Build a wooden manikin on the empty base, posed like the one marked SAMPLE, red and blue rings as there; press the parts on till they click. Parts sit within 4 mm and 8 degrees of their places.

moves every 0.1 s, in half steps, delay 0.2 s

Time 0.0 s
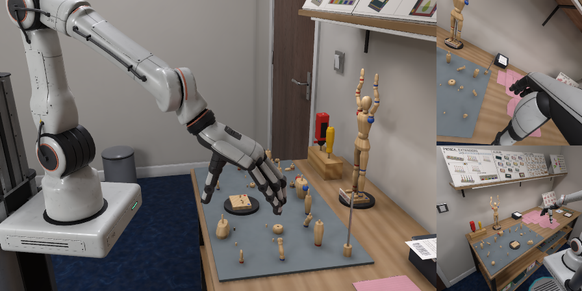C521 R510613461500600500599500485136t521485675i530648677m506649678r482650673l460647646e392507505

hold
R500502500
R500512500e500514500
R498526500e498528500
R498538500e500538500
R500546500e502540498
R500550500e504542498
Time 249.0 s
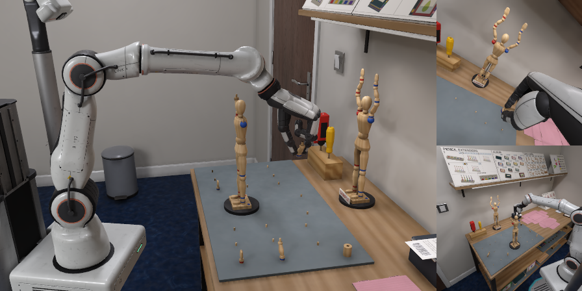C521 R554608530506600502600494502000t522553676i523580678m510564591r486561580l469559573e415546505

R430430537492498502500
R424442541486498502500
R422454543480498502500
R426468541478500502500
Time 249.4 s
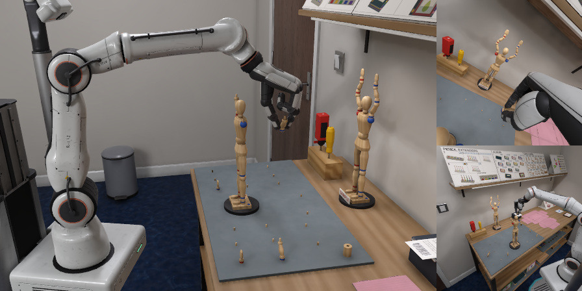C521 R541591537505600501600495503000t522553676i523580678m510564590r486561580l469559573e406545504

R430478539480500504500
R440488532484498504500
R450494526486498502500
R460500520490500502500
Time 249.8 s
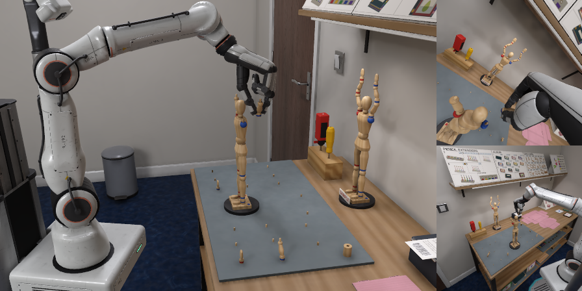C521 R525583546505599486600495504000t522553676i523580678m510564590r486561580l469559573e398545503

R474508514494500504500
R486514506
R496514500
R498508498t500507498i501493498m500500499l501500499
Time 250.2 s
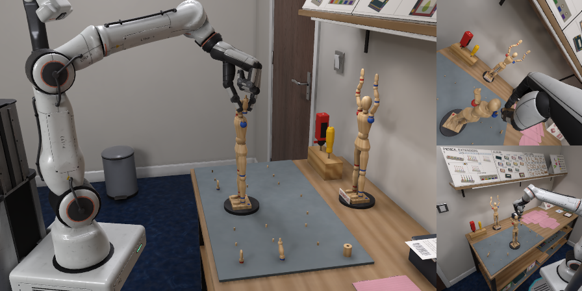C521 R516583550505598479600496505000t522553676i523580678m510564590r486561580l469559573e396545501

Rt500504499i500496499m500499500l501500500
Rt500503499i500497499m499499502r500499502l501500502
Rm499499504r500499503l501499503
Rr500499503
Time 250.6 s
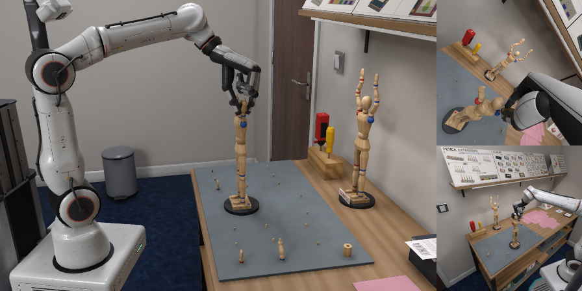C521 R516585550504598478600497505000t522553676i523581678m510564589r486561580l469559572e396545501

R498502498500498498500m500499503l501499502
R498506498
R498508498500498498500
R500508498
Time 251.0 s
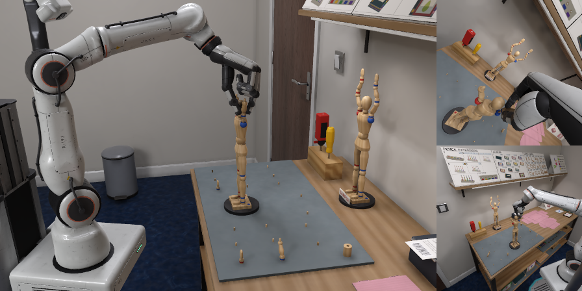C521 R516586551505598478600497506000t522552676i523581678m509563593r486560583l470558575e395545501

R500508498
R498508498
R498504498
hold
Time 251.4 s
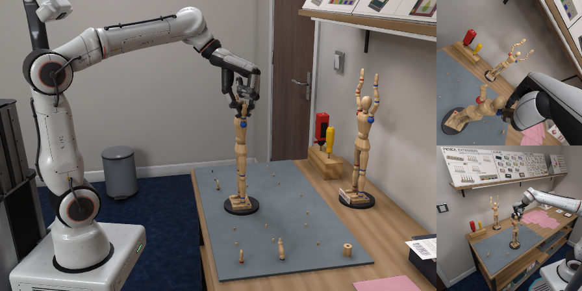C521 R516588551506597478600496507000t522552676i523581678m509562594r486560584l470558576e395545501

hold
R500502498t500507499i501493498
R498504498t501509498i502491497m500501498r499501498l500501499
R498504496500498500500m500501497r499501497l500501498
R498502496t501509497i501491497m500501496l500501497
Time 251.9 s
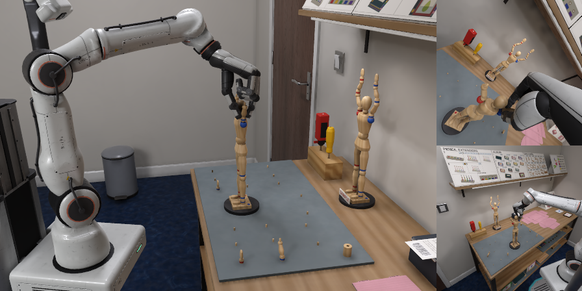C521 R516589551506597478600496507000t522552676i523581678m509562594r486560584l470558576e395545500

R500508498r500501498
R500512498r500501498
R500516496t502511497i502489497m500500499
R500520496t502513496i502487495
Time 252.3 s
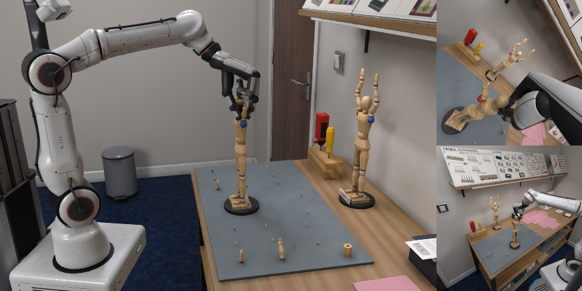C521 R516589550506597478600496508000t522553676i523580678m509564590r485561581l469559573e394545500

R500520496t503516495i503485494
Rt502519494i503483494
Rt502521493i503481493
Ri503480493
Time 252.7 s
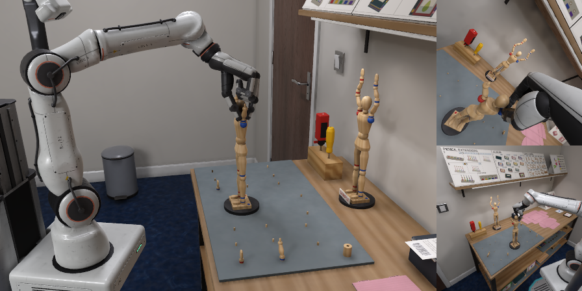C521 R516590550507597479600495508000t521554676i523580677m509564590r486561580l469559573e394545500

hold
R500522496
R500524496
hold
hold
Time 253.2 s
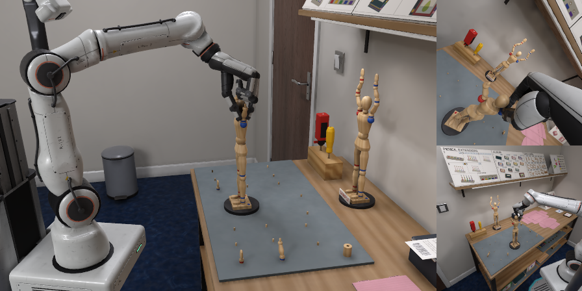C521 R516590550507597479600495508000t521554676i523580678m509564589r486561580l469559573e394545500

R502516496
R500508498
R500502498
R500498498
hold
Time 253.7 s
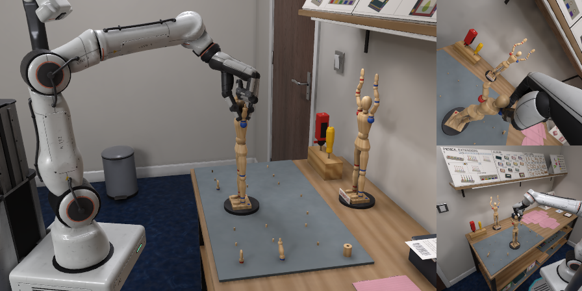C521 R516590551506597479600495508000t521554676i523580678m509563589r486561580l469559573e394545500

R500498496
Rt502515495i502486495m500501499l500501499
Rt501509497i501492497r500501499
Rt501508498i501493498
Rt500503499i500497499m500499501r500499500l500499501
Rt500501500i500500499r500499501
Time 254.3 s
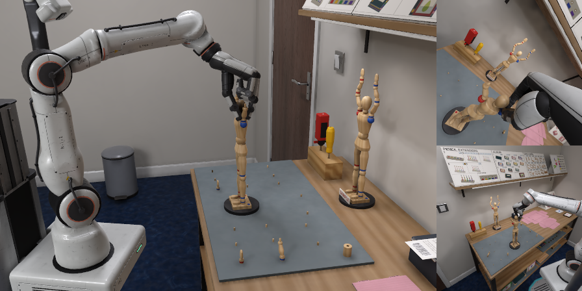C521 R516590551506597478600496508000t521553676i523580678m509564589r486562579l468560572e394545500

Rt500499500i500501500
Rt500499500i500502500l501500500
Rt500498499i500502500
Rt500495500i499505500m500499502r500500502l501499502
R498500498t500494500i499505500m500499507r500500505l500500504
Rt500496500i499503500m500499505r500498505l500499505
